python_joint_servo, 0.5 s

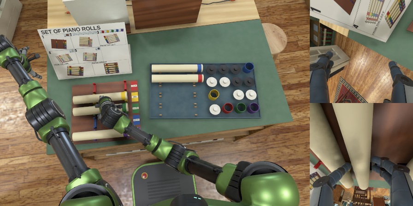R joints -53 27 80 -28 -61 -116, 513 296 48, 14 39 -91, -99 2 -14, 48, tips 0 -33 146, 12 33 147, -12 32 146. L joints 31 71 27 0 -109 -15, 746 586 195, 49 8 -87, -83 -26 -49, 126, tips 0 75 145, 12 -74 147, -12 -74 147. Torso joints 608. Base. Camera 159 47 1194, 30 -3 -95, -12 -99 0
right.servo_j([-0.917, 0.465, 1.393, -0.496, -1.071, -2.026])
right.gripper.move(0.048)
right.move_thumb(0.000, -0.033, 0.146)
right.move_index(0.012, 0.033, 0.147)
right.move_middle(-0.012, 0.032, 0.146)
left.servo_j([0.534, 1.242, 0.475, 0.008, -1.908, -0.265])
left.gripper.move(0.126)
left.move_thumb(0.000, 0.075, 0.145)
left.move_index(0.012, -0.074, 0.147)
left.move_middle(-0.012, -0.074, 0.147)
torso.move(0.608)
base.move(0.000, 0.000, 0.000)

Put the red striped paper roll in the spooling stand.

right.servo_j([-0.902, 0.490, 1.496, -0.463, -1.175, -2.096])
right.gripper.move(0.047)
right.move_thumb(0.000, -0.032, 0.146)
right.move_index(0.012, 0.032, 0.147)
right.move_middle(-0.012, 0.031, 0.147)
